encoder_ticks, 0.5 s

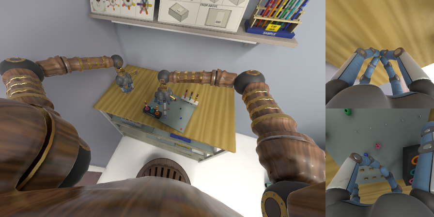R joints 11 80 -104 92 79 -76 -22, 611 108 890, 0 0 -100, -27 96 0, 6, tips 0 -12 163, 134 0 167, 0 13 164, -133 0 167. L joints 61 89 -112 93 87 -68 122, 684 440 900, 0 0 -100, -3 -100 0, 8, tips 0 13 177, 13 0 178, 0 -14 178, -14 0 178. Torso joints 388. Base. Camera 107 17 1618, 53 10 -84, 19 -98 0
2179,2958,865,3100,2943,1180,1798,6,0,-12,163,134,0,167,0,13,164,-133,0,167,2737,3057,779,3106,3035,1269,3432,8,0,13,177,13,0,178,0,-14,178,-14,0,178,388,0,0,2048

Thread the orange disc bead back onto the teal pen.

2132,3038,930,3177,3018,1110,1845,0,0,-10,161,132,0,168,0,9,161,-131,0,169,2737,3057,779,3106,3036,1269,3432,0,-1,9,175,8,1,175,0,-9,175,-10,0,176,387,0,0,2048
